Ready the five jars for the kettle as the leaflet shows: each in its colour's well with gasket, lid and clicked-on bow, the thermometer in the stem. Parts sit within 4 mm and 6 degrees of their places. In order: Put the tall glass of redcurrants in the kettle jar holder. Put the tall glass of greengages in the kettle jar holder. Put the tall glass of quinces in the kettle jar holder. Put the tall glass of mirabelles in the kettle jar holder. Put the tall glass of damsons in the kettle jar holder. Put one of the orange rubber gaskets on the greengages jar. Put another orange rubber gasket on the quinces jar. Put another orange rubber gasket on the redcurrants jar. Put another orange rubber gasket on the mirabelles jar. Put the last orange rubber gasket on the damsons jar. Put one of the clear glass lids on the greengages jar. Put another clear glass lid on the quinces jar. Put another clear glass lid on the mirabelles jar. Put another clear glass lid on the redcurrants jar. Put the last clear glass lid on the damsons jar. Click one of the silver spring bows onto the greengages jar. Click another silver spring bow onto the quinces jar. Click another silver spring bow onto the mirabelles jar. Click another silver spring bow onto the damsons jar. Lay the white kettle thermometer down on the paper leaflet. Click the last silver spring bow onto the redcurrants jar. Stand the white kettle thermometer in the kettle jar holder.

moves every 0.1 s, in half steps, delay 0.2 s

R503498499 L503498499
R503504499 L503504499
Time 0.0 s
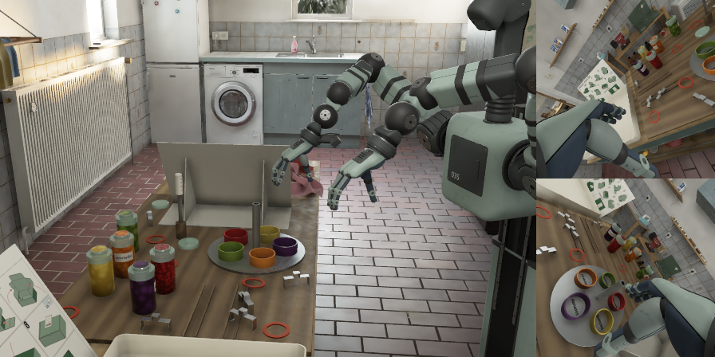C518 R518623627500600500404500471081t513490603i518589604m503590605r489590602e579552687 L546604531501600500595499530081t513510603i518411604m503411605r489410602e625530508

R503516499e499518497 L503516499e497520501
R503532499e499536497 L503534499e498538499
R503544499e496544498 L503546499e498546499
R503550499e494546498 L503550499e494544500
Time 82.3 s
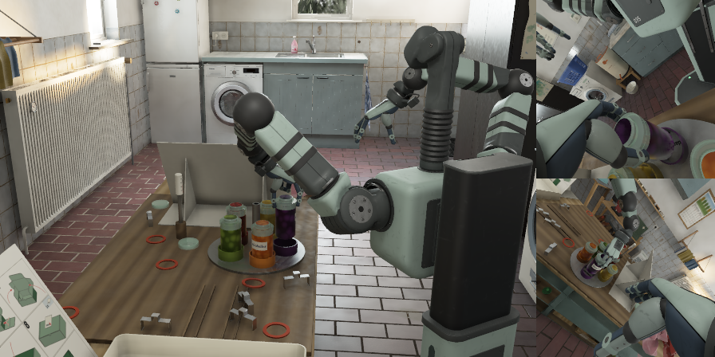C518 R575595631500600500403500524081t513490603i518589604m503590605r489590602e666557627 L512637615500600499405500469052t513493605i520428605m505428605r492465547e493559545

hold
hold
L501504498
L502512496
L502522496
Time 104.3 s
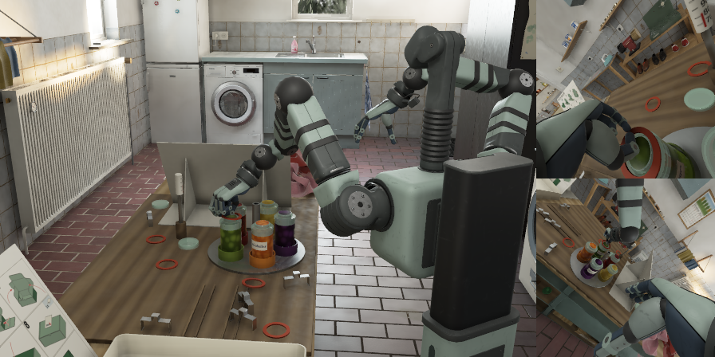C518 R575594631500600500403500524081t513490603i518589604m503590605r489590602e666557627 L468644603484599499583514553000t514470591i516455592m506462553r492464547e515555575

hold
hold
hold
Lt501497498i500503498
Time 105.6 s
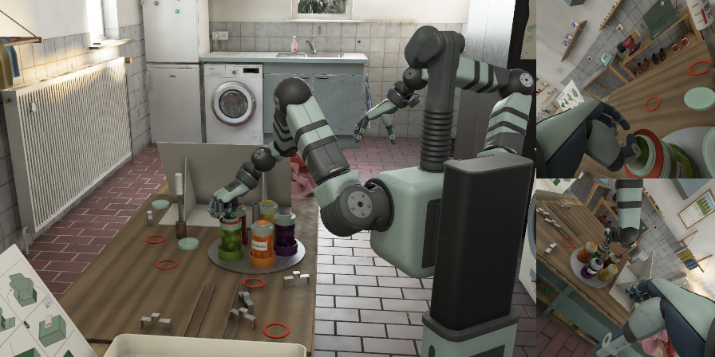C518 R575594631500600500403500524081t513490603i518589604m503590605r489590602e666557627 L468644603484599499583514553007t515475591i516448592m506463556r492466550e515555575

L501496498i500499500m500500503
L501486498
L493474495500502500500t500501500
L480464492499506497500t500498500m500500501
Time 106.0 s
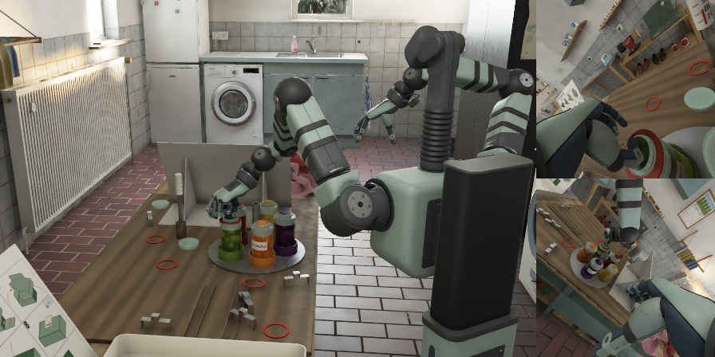C518 R575595631500600500403500524081t513490603i518589604m503590605r489590602e666557627 L468644603484599499583514553013t514480591i514444592m506463561r492466555e515554574

L457472489500510494500
L431496484501512492500
L414520482499514491500
L411534480499516491500
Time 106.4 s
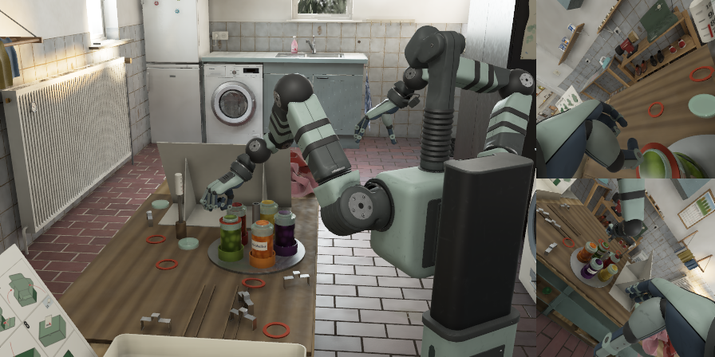C518 R575594631500600500403500524081t513490603i518589604m503590605r489590602e666557627 L461638601487599500587511549012t514478591i514444592m506463562r492466555e511553568

L413540481499514493500
L416544482500514494500
L423548483500512494500
L429554483500512494500
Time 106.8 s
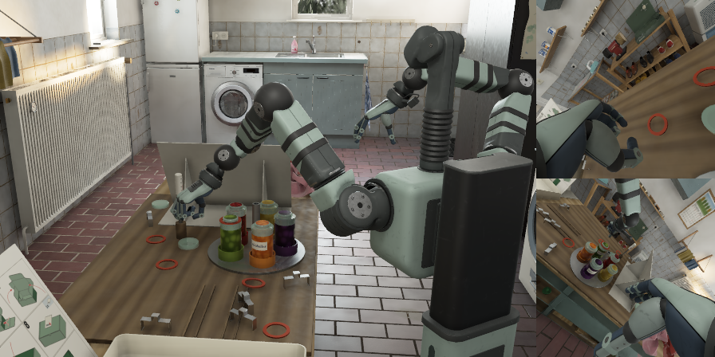C518 R575595631500600500403500524081t513490603i518589604m503590605r489590602e666557627 L441646597494600499592506539012t514478591i514444592m506463562r492466555e499559565

L441556486500510496500
L459554489499508497500
L476546494
L490534498500502500500
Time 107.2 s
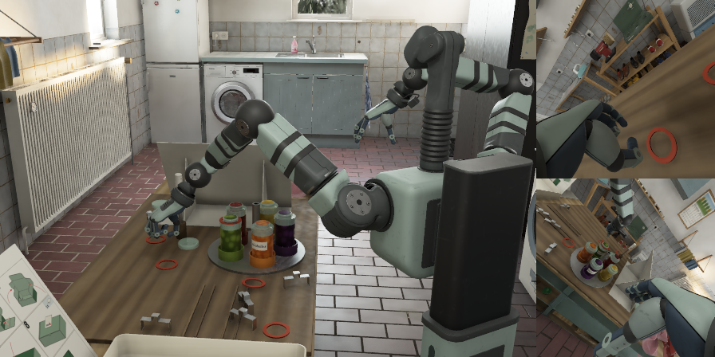C518 R575594631500600500403500524081t513490603i518589604m503590605r489590602e666557627 L427659594499600499595501531012t514478591i514444592m506463562r492466555e490569565

L498520499
L503512499
hold
L503500499
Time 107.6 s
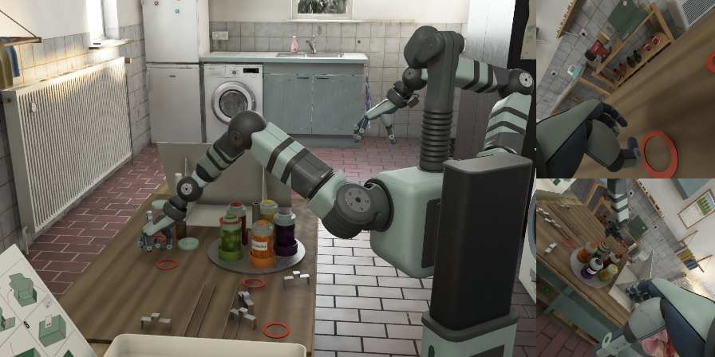C518 R575594631500600500403500524081t513490603i518589604m503590605r489590602e666557627 L424666593500600498595501530012t514478591i514444592m506463562r492466555e488573567

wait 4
L504496500
hold
hold
hold
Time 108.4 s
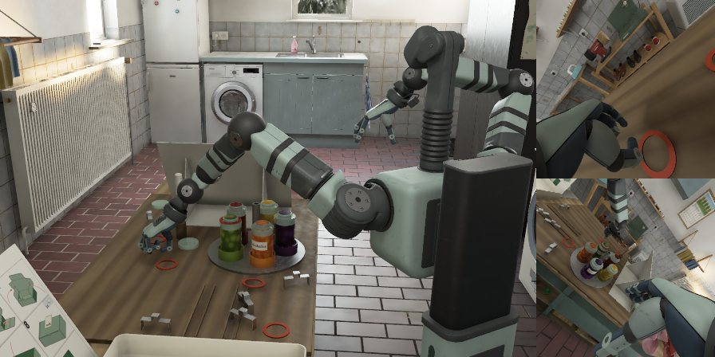C518 R575594631500600500403500524081t513490603i518589604m503590605r489590602e666557627 L425666594500600499595501530012t514478591i514444592m506463562r492466555e488573567

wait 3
L503510499
L501522498
L501530498501502498500
L501534498
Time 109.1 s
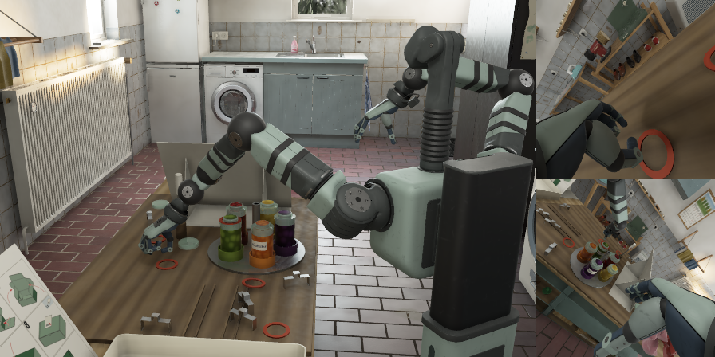C518 R575594631500600500403500524081t513490603i518589604m503590605r489590602e666557627 L425669594500600499595501530012t514478591i514444592m506463562r492466555e488574567

L502528501502500501500
L503522499
L503516499
L503510499
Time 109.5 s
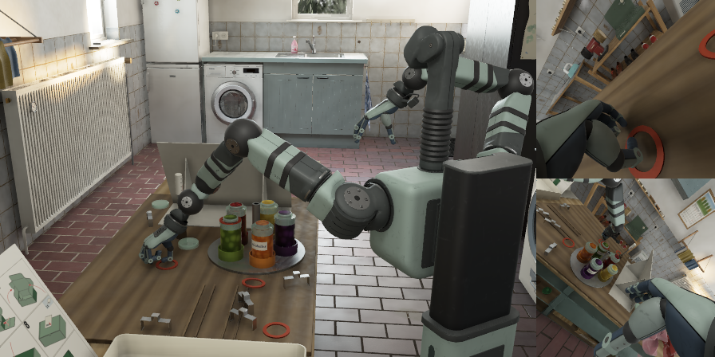C518 R575594631500600500403500524081t513490603i518589604m503590605r489590602e666557627 L425675594500600499596500529012t514478591i514444592m506463562r492466555e486578569

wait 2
Lt500499500i500502500
Lt501496500i501505500
hold
Lt501496500i501505501
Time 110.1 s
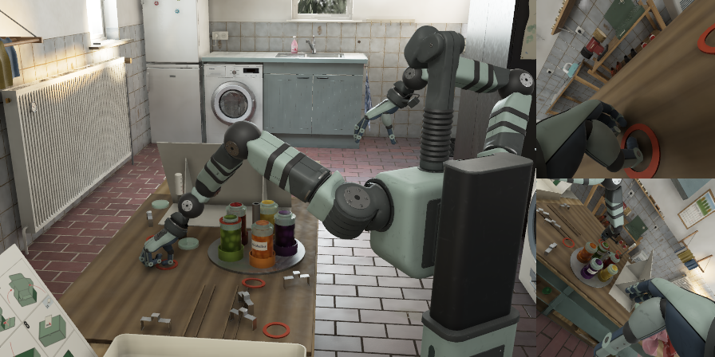C518 R575594631500600500403500524081t513490603i518589604m503590605r489590602e666557627 L425677594500600499596500529011t514478591i514445591m506463562r492466555e486579569

Lt500497500i500504501
L501500498i500505501
Lt500498500i500505500
Lt500498500i501505500
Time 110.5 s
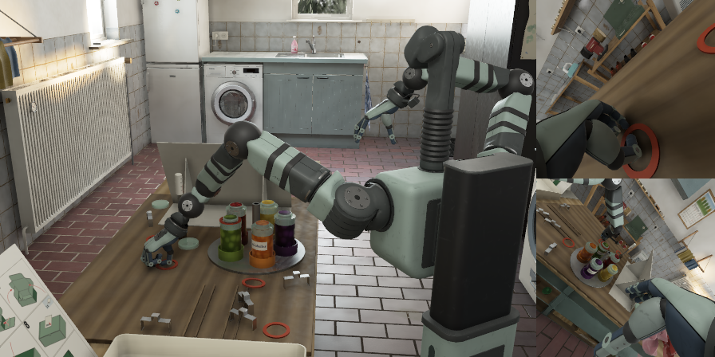C518 R575594631500600500403500524081t513490603i518589604m503590605r489590602e666557627 L425676594500600499596500529004t515473591i515451592m506463562r492466555e486579569

Lt500496500i501505500
Lt500496500
Lt500499499i500501499
Lt500497497i500503497m500500499r500500499
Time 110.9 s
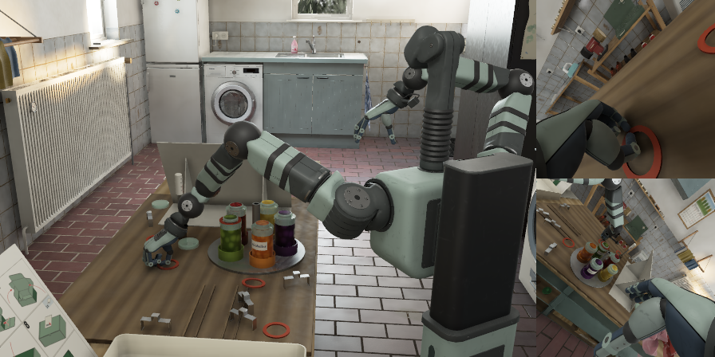C518 R575594631500600500403500524081t513490603i518589604m503590605r489590602e666557627 L424676594500600499596500529000t515471591i516456592m506463562r492466555e486579569

Lm500500497r500500497
Lt501496498i501505498
Lm500500497
Lm500500497r500500498
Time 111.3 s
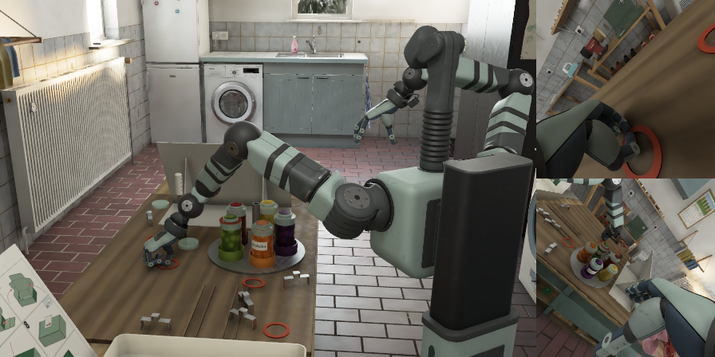C518 R575595631500600500403500524081t513490603i518589604m503590605r489590602e666557627 L424677594500600499596500529000t514471590i516455591m506463561r492466554e486579569

Li500504498r500500498
hold
L503496499
L503492499t500495498m500500498r500499499
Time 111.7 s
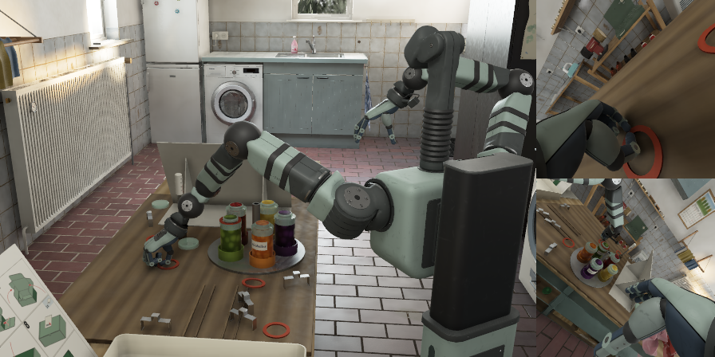C518 R575594631500600500403500524081t513490603i518589604m503590605r489590602e666557627 L425677594500600499596500529000t515471590i516456591m506463557r492466551e486579569

L501486498t500494498i501505498r500499498
L501480498
L503476499t501493498i501506497m500500498r500499498
L503478499
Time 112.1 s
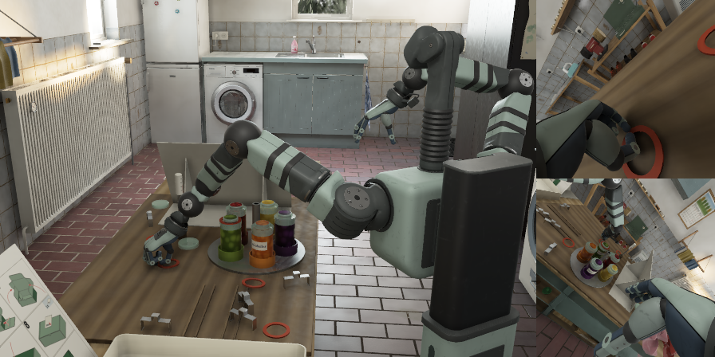C518 R575595631500600500403500524081t513490603i518589604m503590605r489590602e666557627 L425675594500600499596500529000t514471590i516456592m506463556r492465549e486578568

L501480498
L501486498
Lm500499499r500499499
L502496501
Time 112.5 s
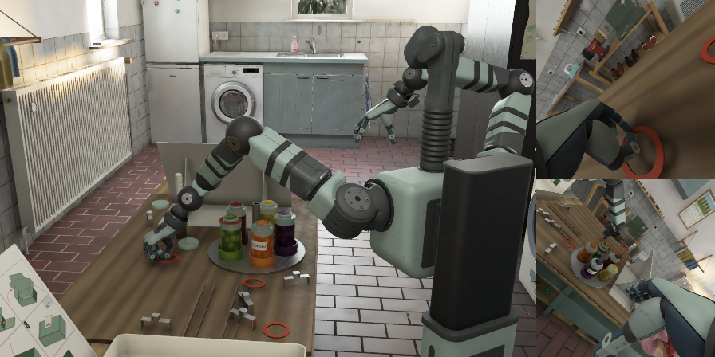C518 R575594631500600500403500524081t513490603i518589604m503590605r489590602e666557627 L425671593500600499596500529000t515471591i516456592m506463554r492464548e487575567

hold
hold
L503486499
L503470499500502500500
